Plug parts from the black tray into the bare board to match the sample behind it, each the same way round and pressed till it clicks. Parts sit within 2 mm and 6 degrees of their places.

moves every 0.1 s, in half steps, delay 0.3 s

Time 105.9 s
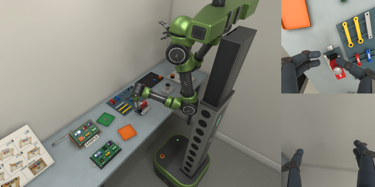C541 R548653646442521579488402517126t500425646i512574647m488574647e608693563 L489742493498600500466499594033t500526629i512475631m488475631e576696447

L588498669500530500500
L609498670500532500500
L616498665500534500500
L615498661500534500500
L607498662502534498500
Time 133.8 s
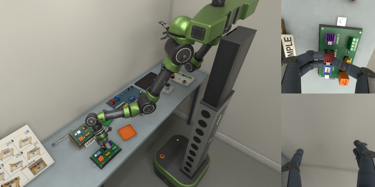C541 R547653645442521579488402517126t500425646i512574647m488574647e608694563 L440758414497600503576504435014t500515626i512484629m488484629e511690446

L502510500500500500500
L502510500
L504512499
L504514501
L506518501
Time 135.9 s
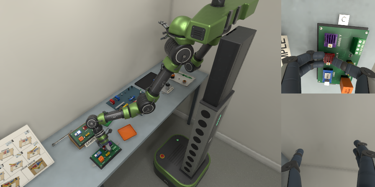C541 R547653645442521579488402517126t500425646i512574647m488574647e608694563 L440763414498600502576503435014t500515626i512484629m488484629e510689446

Lt500504500i500495500m500495500
Lt500508501i500491500m500491500
L505498503t500508502i500490501m500490501
Lt500506503i500491502m500491502
Li500497501m500497501
hold
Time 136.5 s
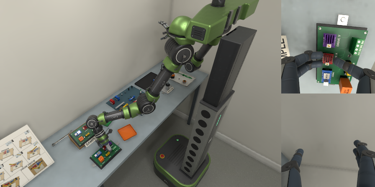C541 R547653645442521579488402517126t500425646i512574647m488574647e608694563 L440763414498600502576503435030t500523627i512477629m488477629e510689446

Lt500501500
Lt500501500
L502496500
L502490500
L502482500498500502500
L504472499497500509500
L509456503496500515500
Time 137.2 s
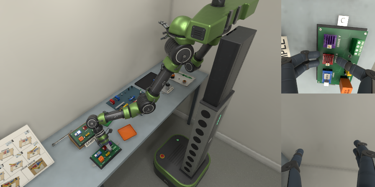C541 R547653645442521579488402517126t500425646i512574647m488574647e608694563 L440763414498600502576503435036t500527629i512473630m488473630e510689446

L515434506493500523500
L526416510492500529500
L539406514489500536500
L553402518489498536500
L564402523489498536500
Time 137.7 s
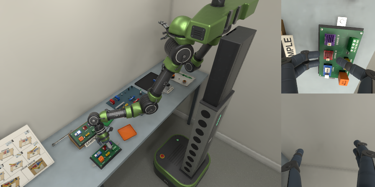C541 R547653645442521579488402517126t500425646i512574647m488574647e608694563 L441755414489599499575508435036t500527629i512473630m488473630e519693448

L564412523491500532500
L558430520494500527500
L541452514495500519500
L523474507
hold
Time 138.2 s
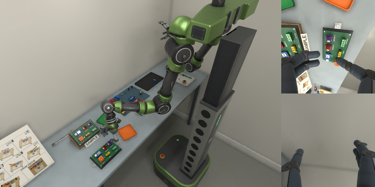C541 R547653645442521579488402517126t500425646i512574647m488574647e608694563 L451736418466594492572521434037t500527629i512473630m488473630e541699454

hold
hold
hold
hold
hold
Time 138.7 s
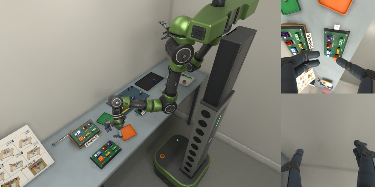C541 R547653646442521579488402517126t500425646i512574647m488574647e608693563 L454731419460591491571524434037t500527629i512473630m488473630e545699455

hold
hold
hold
L502500500
hold
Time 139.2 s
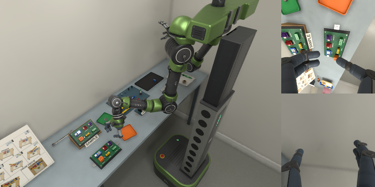C541 R547653646442521579488402517126t500425646i512574647m488574647e608694563 L454731419460591491571524434037t500527629i512473630m488473630e545699455

L502500500
hold
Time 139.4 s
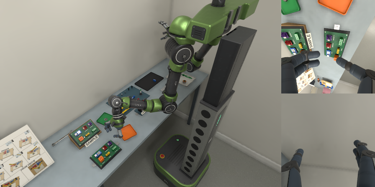C541 R547653646442521579488402517126t500425646i512574647m488574647e608694563 L454731419460591491571524434037t500527629i512473630m488473630e545699455

hold
hold
hold
hold
hold
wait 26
done
